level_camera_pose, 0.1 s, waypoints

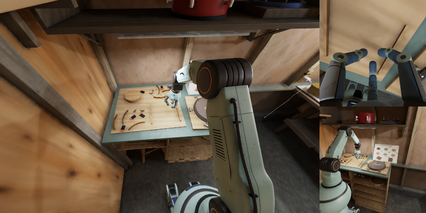R 88 616 538, -12 99 5, 99 12 -5, 27, tips 0 -21 147, 19 10 147, -18 11 146. Base. Head -5 50. Camera 707, 0 77 64, 100 0 0
R522654385488599505599512495027t500500500i500500500m500500500 B500500500 E500500

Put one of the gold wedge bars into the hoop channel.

R494659390493600503600507506027
